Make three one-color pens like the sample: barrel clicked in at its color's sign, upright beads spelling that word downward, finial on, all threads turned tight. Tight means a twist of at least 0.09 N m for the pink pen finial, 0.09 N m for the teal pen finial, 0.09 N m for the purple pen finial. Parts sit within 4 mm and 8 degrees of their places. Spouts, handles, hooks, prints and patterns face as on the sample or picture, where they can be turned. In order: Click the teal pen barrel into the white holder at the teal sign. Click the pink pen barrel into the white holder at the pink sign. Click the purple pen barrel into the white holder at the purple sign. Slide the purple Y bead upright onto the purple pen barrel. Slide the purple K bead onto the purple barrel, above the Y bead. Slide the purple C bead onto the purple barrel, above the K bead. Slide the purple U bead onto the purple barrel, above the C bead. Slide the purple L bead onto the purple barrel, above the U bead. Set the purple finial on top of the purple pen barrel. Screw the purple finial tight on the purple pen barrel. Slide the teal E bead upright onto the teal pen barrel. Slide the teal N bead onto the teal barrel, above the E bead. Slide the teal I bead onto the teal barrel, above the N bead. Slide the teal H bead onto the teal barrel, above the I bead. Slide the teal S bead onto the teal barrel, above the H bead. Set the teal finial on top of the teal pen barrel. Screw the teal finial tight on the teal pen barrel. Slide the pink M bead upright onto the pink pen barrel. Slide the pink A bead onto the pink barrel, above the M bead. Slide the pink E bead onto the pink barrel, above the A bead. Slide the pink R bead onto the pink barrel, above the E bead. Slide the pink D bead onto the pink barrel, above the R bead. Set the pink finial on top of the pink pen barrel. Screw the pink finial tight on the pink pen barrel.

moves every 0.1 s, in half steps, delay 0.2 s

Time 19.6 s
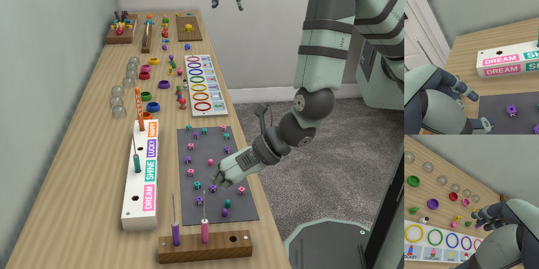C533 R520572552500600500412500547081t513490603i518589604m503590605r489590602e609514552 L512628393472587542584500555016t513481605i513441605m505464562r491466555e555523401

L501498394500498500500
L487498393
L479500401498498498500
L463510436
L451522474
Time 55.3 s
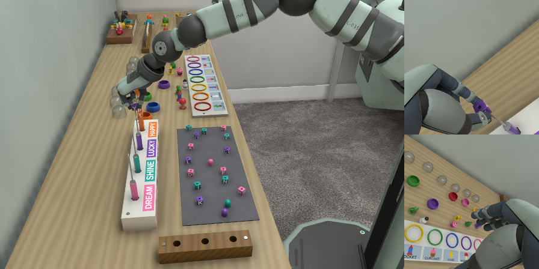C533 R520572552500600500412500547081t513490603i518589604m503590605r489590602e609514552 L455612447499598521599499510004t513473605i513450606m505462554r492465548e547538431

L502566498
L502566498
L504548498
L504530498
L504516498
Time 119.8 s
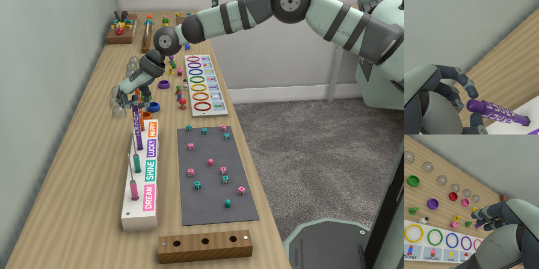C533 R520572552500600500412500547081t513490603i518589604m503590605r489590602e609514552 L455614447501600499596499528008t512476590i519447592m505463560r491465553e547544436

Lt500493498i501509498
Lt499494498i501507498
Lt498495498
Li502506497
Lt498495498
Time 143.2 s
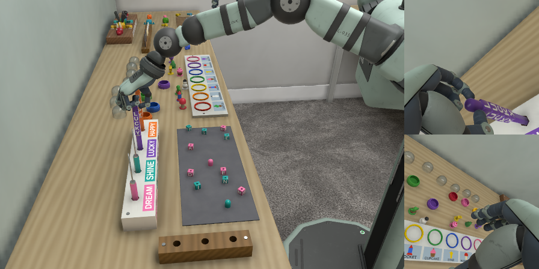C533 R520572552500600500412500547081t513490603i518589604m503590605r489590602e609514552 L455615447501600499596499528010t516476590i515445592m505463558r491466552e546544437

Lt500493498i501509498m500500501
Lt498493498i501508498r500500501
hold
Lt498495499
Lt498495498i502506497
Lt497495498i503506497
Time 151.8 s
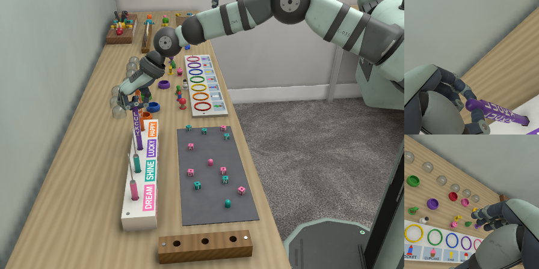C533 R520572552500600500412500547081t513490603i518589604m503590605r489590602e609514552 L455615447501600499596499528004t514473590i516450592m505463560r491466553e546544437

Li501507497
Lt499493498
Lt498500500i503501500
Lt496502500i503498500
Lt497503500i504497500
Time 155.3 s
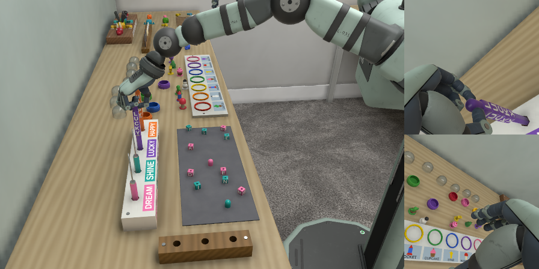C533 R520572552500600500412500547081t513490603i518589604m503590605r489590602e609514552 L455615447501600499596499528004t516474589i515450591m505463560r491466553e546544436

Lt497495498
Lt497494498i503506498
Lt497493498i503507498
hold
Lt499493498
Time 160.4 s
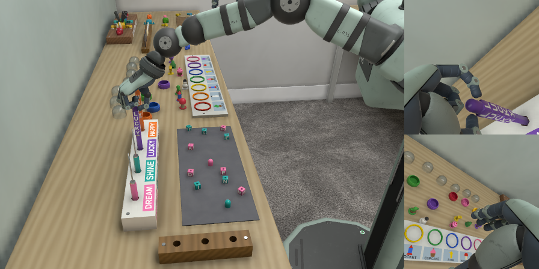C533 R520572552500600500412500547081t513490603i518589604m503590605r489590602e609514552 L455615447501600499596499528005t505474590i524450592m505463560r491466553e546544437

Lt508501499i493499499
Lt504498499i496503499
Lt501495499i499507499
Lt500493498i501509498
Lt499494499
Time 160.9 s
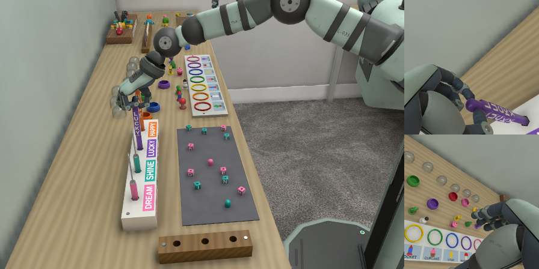C533 R520572552500600500412500547081t513490603i518589604m503590605r489590602e609514552 L455615447501600499596499528008t516475590i515447591m505463560r491466553e546544436

hold
Lt498495498
Lt497495498i502506498
Lt497494498i503506498
Lt497494498i503507498
Lt498493498i503507497
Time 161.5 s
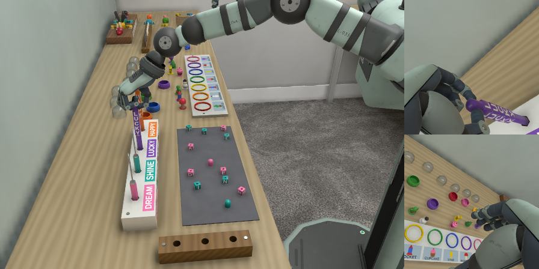C533 R520572552500600500412500547081t513490603i518589604m503590605r489590602e609514552 L455615447501600499596499528004t513473590i516450592m505463560r491466553e546544437

Lt499493498
hold
Lt498500500i502500500
Lt496503500i503497500
hold
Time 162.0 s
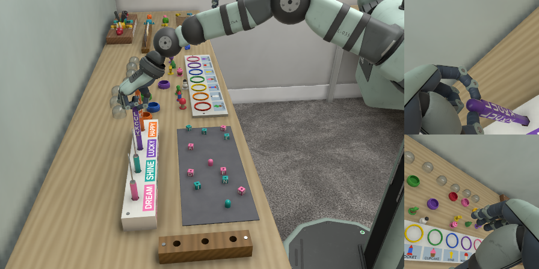C533 R520572552500600500412500547081t513490603i518589604m503590605r489590602e609514552 L455615447501600499596499528001t508471590i522453592m505463560r491466553e546544436

Lt501503500i500496500
Lt506503500i495496500
Lt510503500i491496500
Lt509502500i491497500
Lt506499500i495501500
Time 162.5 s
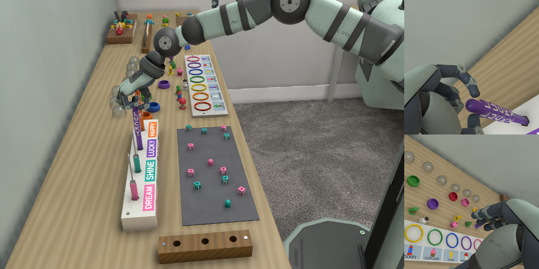C533 R520572552500600500412500547081t513490603i518589604m503590605r489590602e609514552 L455615447501600499596499528007t508475590i522447592m505463560r491466553e546544437

Lt503496499i499506499
Lt501493498i501509498
Lt499494498i501508498
hold
Lt498495499
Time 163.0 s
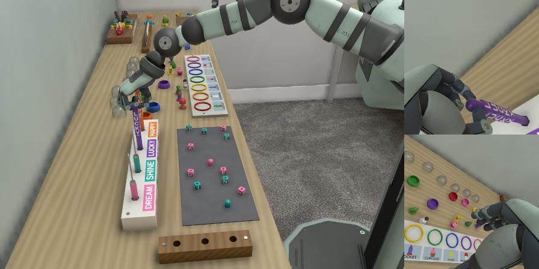C533 R520572552500600500412500547081t513490603i518589604m503590605r489590602e609514552 L455615447501600499596499528004t515473590i515450592m505463560r491466553e546544436

Lt498494498i502506497
Lt497494498i503506497
Lt497494498
Lt497493498i503507497
Lt498493498
Lt499493498
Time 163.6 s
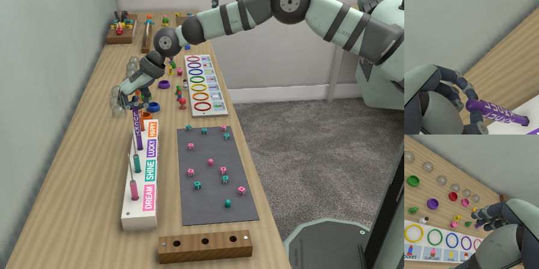C533 R520572552500600500412500547081t513490603i518589604m503590605r489590602e609514552 L455615447501600499596499528003t511473590i519451592m505463560r491466553e546544437

Lt498499500i502501500
Lt496502500i503499500
Lt496503500i503497500
Lt498503500i501496500
Lt504503500i497495500
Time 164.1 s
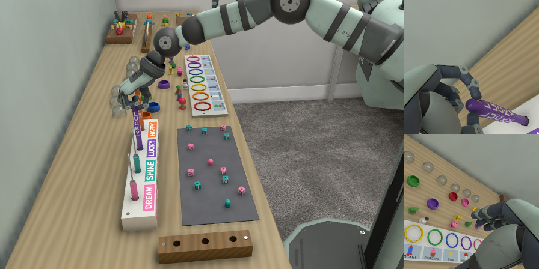C533 R520572552500600500412500547081t513490603i518589604m503590605r489590602e609514552 L455615447501600499596499528002t506472590i524452592m505463560r491466553e546544437

Lt509503500i493495500
Lt511502500i491497500
Li493500500
Lt504497499i497504499
Lt501494498i500508498
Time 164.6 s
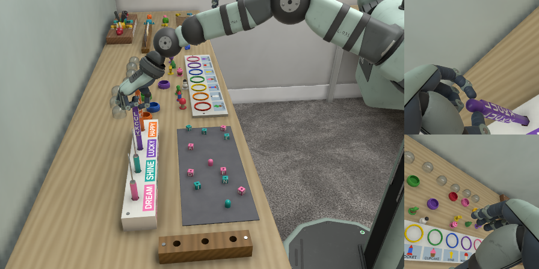C533 R520572552500600500412500547081t513490603i518589604m503590605r489590602e609514552 L455615447501600499596499528009t514476590i517445592m505463560r491466553e546544436

Lt500492498i501509498
Lt498494499
hold
Lt498495498i502505498
Lt497494498
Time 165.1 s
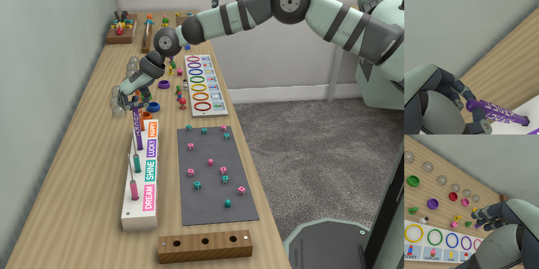C533 R520572552500600500412500547081t513490603i518589604m503590605r489590602e609514552 L455615447501600499596499528004t515473590i515450592m505463560r491466553e546544436

Li503506497
Lt497493498
Lt497493498i502507498
Li501507498
Lt499493498i501507498
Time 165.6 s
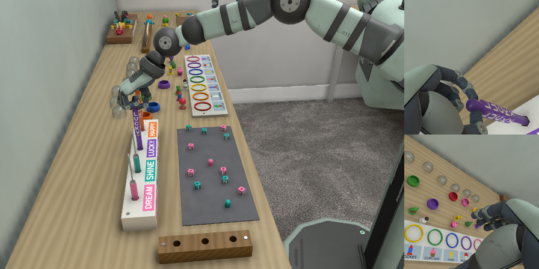C533 R520572552500600500412500547081t513490603i518589604m503590605r489590602e609514552 L455615447501600499596499528003t511472590i519451592m505463560r491466553e546544437

Lt500496498i501504498
Lt498500499i503500499
Lt497503500i503496500
Lt498503500
Lt502503500i498495500
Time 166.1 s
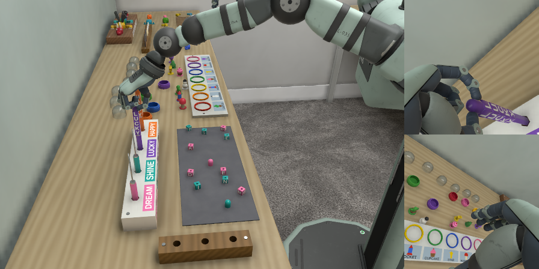C533 R520572552500600500412500547081t513490603i518589604m503590605r489590602e609514552 L455615447501600499596499528001t506471590i523453592m505463560r491466553e546544437

Lt507503500i494496500
Lt509503500i491496500
Lt499500500i501500500
Lt500501500i499499500m500500501r500500501
Lt502502501i496498500m500501503r500500502
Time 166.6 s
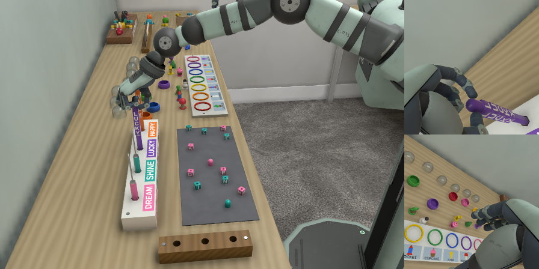C533 R520572552500600500412500547081t513490603i518589604m503590605r489590602e609514552 L455615447501600499596499528009t512475590i518446592m505463560r491466553e546544436

hold
L502498498502498500500
L504498498502494500500
L504500498500486500500
L504500498500478500500
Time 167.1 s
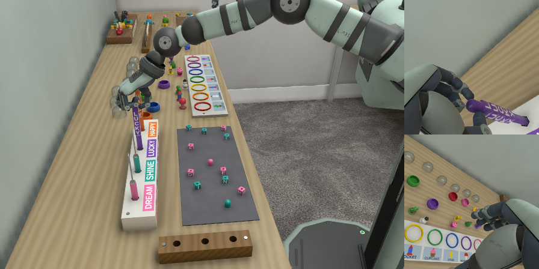C533 R520572552500600500412500547081t513490603i518589604m503590605r489590602e609514552 L455615447501600499596499529011t514477591i514444592m505464563r491466555e546544436

L502500498500472500500
L502498498500468498500
L504498498500466498500
L504498498500468500500
L504500496500474500500
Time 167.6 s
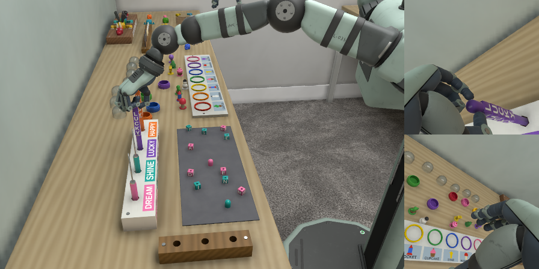C533 R520572552500600500412500547081t513490603i518589604m503590605r489590602e609514552 L455615447502600499587498550011t514477591i514444592m505464563r491466555e546550440

L504500498500482500500
L506498498500490500500
L506498496
hold
Lt501498500i500502500
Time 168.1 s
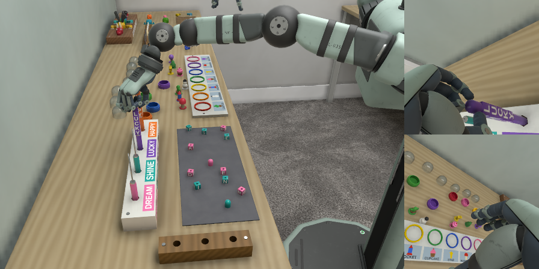C533 R520572552500600500412500547081t513490603i518589604m503590605r489590602e609514552 L455615447502600500576499565011t514477591i514444592m505464563r491466555e544559442

Lt501495500i501505500
Li501505500
Li500505500
Lt500503500i501505500
Lt500503499i500502499
Lt501494496i502508496m500500498r500500499
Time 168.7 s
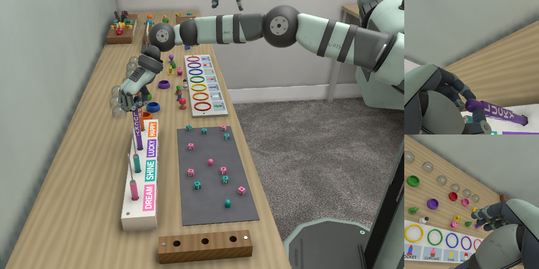C533 R520572552500600500412500547081t513490603i518589604m503590605r489590602e609514552 L455615447502600500576499565004t515473591i515449592m505464563r491466555e544559442

Lt502483491i503515489m500500497r500500497
Lt503477486i505520484
Lt502479487m500500497
Lt503477486i505521484m500500497r500500498
Lr500500498
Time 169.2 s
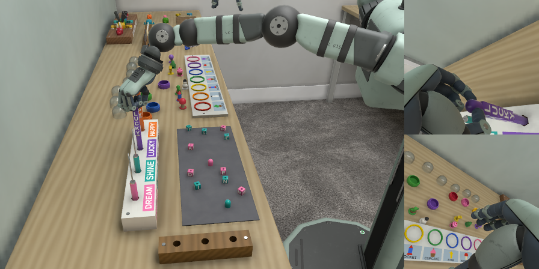C533 R520572552500600500412500547081t513490603i518589604m503590605r489590602e609514552 L455615447502600500576498565003t515473590i516451591m505464560r491466553e544559442

Lt503478486m500500497r500500498
Lr500500498
hold
Li506522482m500500498r500499498
L506498496
hold
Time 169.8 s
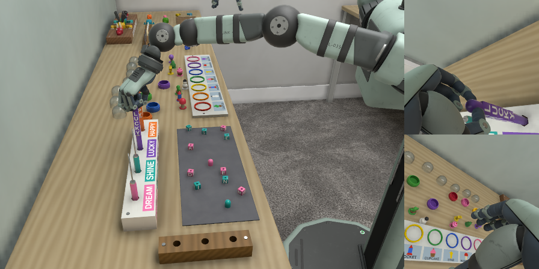C533 R520572552500600500412500547081t513490603i518589604m503590605r489590602e610514552 L455615447502600499576499564003t515473590i515451592m505464556r491466550e544559442

Lm500499498r500499498
hold
hold
L504498496500516500500
L504498496500532502500
L504498496502540502500
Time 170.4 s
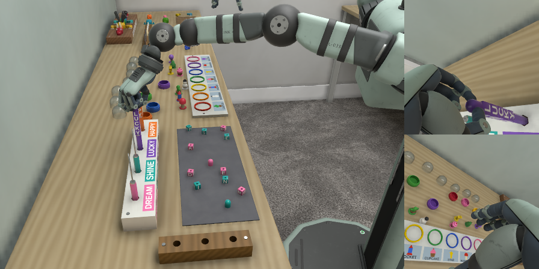C533 R520572552500600500412500547081t513490603i518589604m503590605r489590602e610514552 L455615447502600499577499564003t515473590i515451592m505463553r491464547e545558442

L504498498502540500500
L504498498500540500500
L504498498500542500500
L504498498500542500500
L504498498500542500500
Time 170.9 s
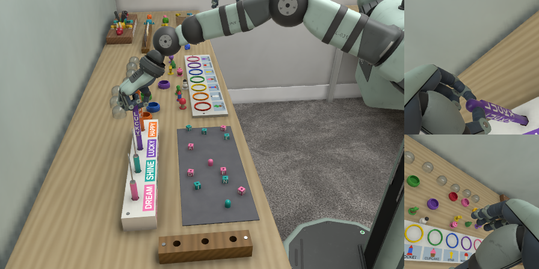C533 R520572552500600500412500547081t513490603i518589604m503590605r489590602e610514552 L455615447502600499594499533003t516472590i515451592m505463553r491464547e546546437

L504498498502540500500
L504498498502540500500
L504498498500542500500
L504498498500542500500
L504498498500542500500
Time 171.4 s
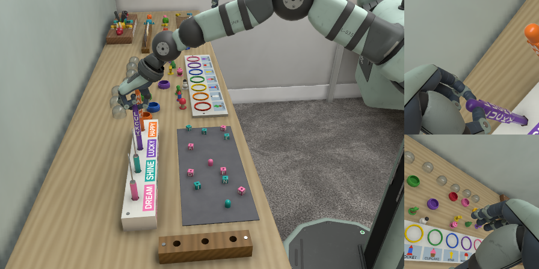C533 R520572552500600500412500547081t513490603i518589604m503590605r489590602e610514552 L455615447502600500600498497003t516472590i515451592m505463553r491464547e546540430

L504498498500542500500
L504498498500542500500
L504498498500542500500
L504498498500542500500
L504498498500542500500
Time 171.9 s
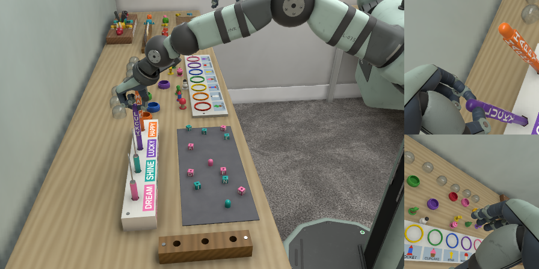C533 R520572552500600500412500547081t513490603i518589604m503590605r489590602e610514552 L455615448502600500592498460003t516472590i515451592m505463553r491464547e543541422

L504498500500542500500
L504498500500540500500
L506498500502530500500
L506498498502520500500
L506498500500514500500t501479486
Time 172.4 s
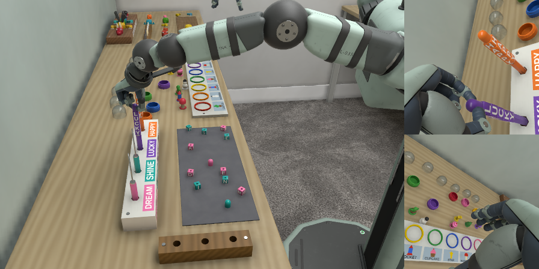C533 R520572552500600500412500547081t513490603i518589604m503590605r489590602e610514552 L455615448502600500572499430003t516472590i515451592m505463553r491464547e539550415

L506498500500514500500
L506498500500514500500
L506498498500512500500
L506498498500508500500e494536498
Le496526500
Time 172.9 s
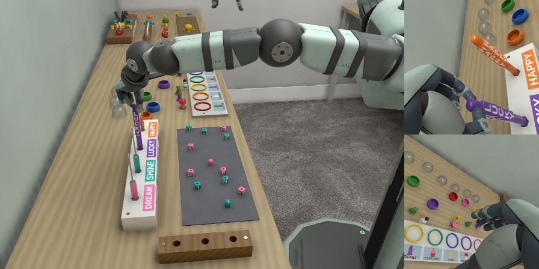C533 R520572552500600500412500547081t513490603i518589604m503590605r489590602e610514552 L454615448502600500561499421003t516472590i515451592m505463553r491464547e537558412

hold
hold
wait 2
L508498500
hold
hold
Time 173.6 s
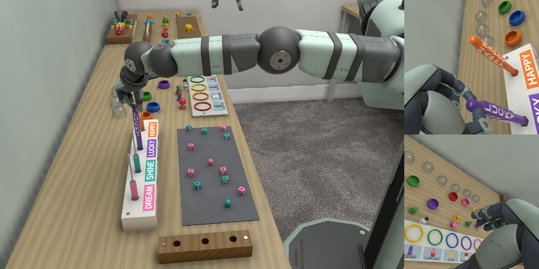C533 R520572552500600500412500547081t513490603i518589604m503590605r489590602e610514552 L454615448502600500560499420003t516472590i515451592m505463553r491464547e536562411

Lt499483490i504518486
Lt500494497i502507496
Lt500501500i500500501
Li500499500
Lt500501500
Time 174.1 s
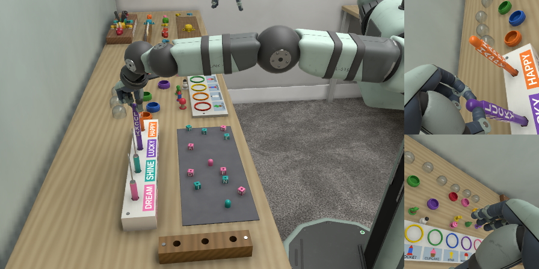C533 R520572552500600500412500547081t513490603i518589604m503590605r489590602e610514552 L454615448502600500560499420003t516473590i516450592m505463553r491464547e536561411

Lt500501500i500499499
Lt500503499i499497499
Lt500506500i499494499m500501503r500501502
Lt499503500i499495499m500501506r500502505
Li500498500m500501507r500502506
Lt499499500r500501505
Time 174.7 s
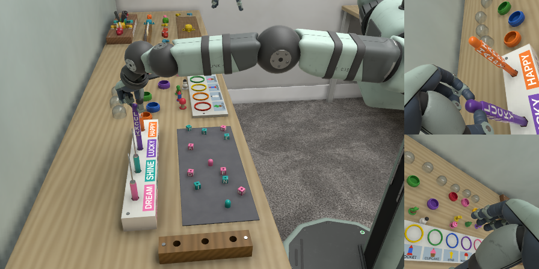C533 R520572552500600500412500547081t513490603i518589604m503590605r489590602e610514552 L455615448502600500560499420011t516478590i514445592m505463554r491465548e536561411

Lt499499500m500500504r500500504
hold
L506498500
Lr500500501
hold
hold
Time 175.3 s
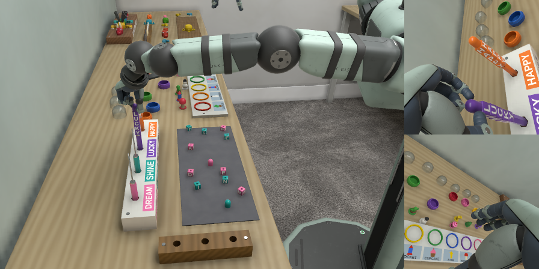C533 R520572552500600500412500547081t513490603i518589604m503590605r489590602e609514552 L455615448502600500560499420010t514477590i515444592m505464562r491466555e536561411

L506498500500496500500
L506498500500490500500
L506498500500482500500
L506498500500474500500
L506498498500466500500
L506498498500464500500
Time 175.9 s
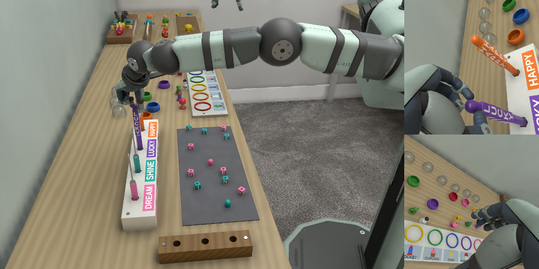C533 R520572552500600500412500547081t513490603i518589604m503590605r489590602e609514552 L455615448502600500565499424010t514477590i515444592m505464562r491466555e537556413

L504498498500462502500
L502498498498462500500
L502498498498462500500
L504498498500464500500
L504498498500464500500
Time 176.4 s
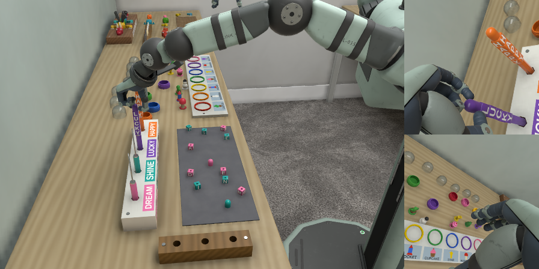C533 R520572552500600500412500547081t513490603i518589604m503590605r489590602e609514552 L455615448502600500586498449010t514477590i515444592m505464562r491466555e542544420

L504498498500464500500
L504498498500462500500
L504498500500462500500
L502500498498462500500
L502498498498462500500
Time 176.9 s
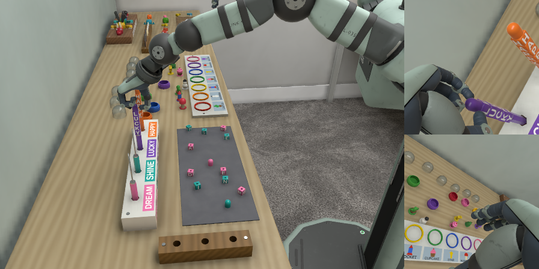C533 R520572552500600500412500547081t513490603i518589604m503590605r489590602e609514552 L455615447502600500598498481010t514477590i515444592m505464562r491466555e545540427

L502500498500464500500
L504500498500464500500
L504500498500466500500
L502498498500470500500
L502498498500478500500
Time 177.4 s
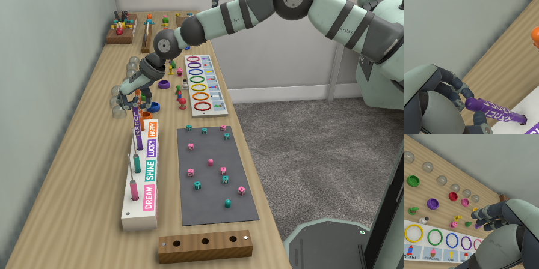C533 R520572552500600500412500547081t513490603i518589604m503590605r489590602e609514552 L456615447502600500599498515010t514477590i515444592m505464562r491466555e547542434

L502498498500486500500
L504498498500492500500
hold
hold
hold
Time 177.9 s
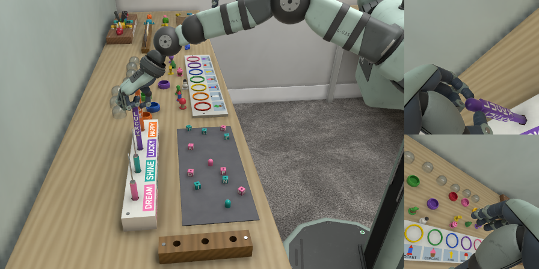C533 R520572552500600500412500547081t513490603i518589604m503590605r489590602e609514552 L456615447502600500595498533010t514477590i515444592m505464562r491466555e547544437

hold
hold
L500498496
L498500496
L498500496
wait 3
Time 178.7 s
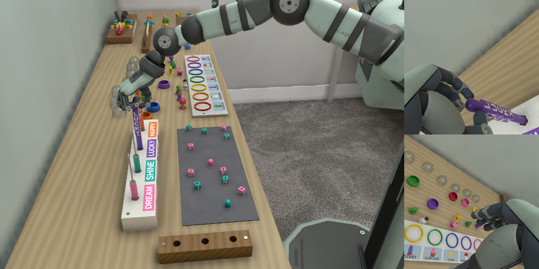C533 R520572552500600500412500547081t513490603i518589604m503590605r489590602e609514552 L455615447502600500594498533010t514477590i515444592m505464562r491466555e546545437

L504498498498502502500
Lt500499500i500502500
Lt500495500i500505500
hold
Li501505500
Lt500501500i501505500
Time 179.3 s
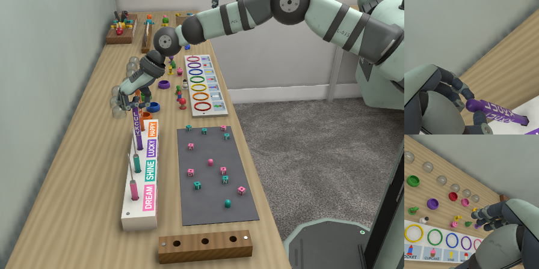C533 R520572552500600500412500547081t513490603i518589604m503590605r489590602e609514552 L455615447501600499595499532008t514476591i515446592m505464562r491466555e547545438

Lt500498498i501504498
Lt501489493i502512492m500500498r500500498
Lt502484491i503515489m500500497
Lt502489494i503511493r500500497
Lt502487494i503513493m500500497
Lm500500497r500500498
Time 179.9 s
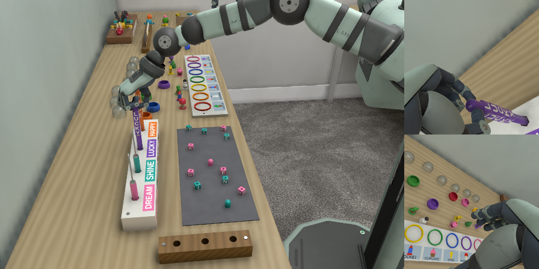C533 R520572552500600500412500547081t513490603i518589604m503590605r489590602e609514552 L455615447502600499595499532003t514473590i515450591m506464560r491466554e547545438

Lt501486493i498513492r500500498
Lt503484492i503516489m500500497r500500498
Lt503482490i504518487r500500498
L504498494500502500500t504479487i505521484m500500498r500499498
L504498494500516500500t504478486i505521483m500499498r500499498
